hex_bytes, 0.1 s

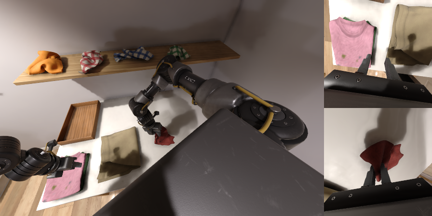R -30 690 311, 31 95 -8, 92 -32 -24, 15. L -429 588 101, -2 99 14, 99 0 15, 40. Base. Head -38 52. Camera 1522, 0 79 62, 100 0 0

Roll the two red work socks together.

7FF8137DE8B080280DE86800800800800800800A3C800800800800800
